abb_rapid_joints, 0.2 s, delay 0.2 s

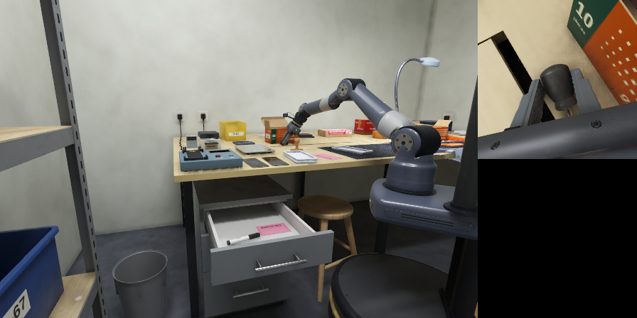R joints 39 63 39 -151 -58 -82, 674 -377 284, 54 9 -84, 47 -86 21, 36. Torso joints 307. Camera 177 1036 505, 49 -84 -22, -87 -50 -1
MoveAbsJ [38.9,62.5,38.9,-151.2,-58.4,-81.6], vmax, fine, tool0;
g_MoveTo 36.0;
Set_torso [307.4];

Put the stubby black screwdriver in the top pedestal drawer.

MoveAbsJ [38.8,61.8,38.1,-151.7,-59.8,-80.7], vmax, fine, tool0;
g_MoveTo 1.2;
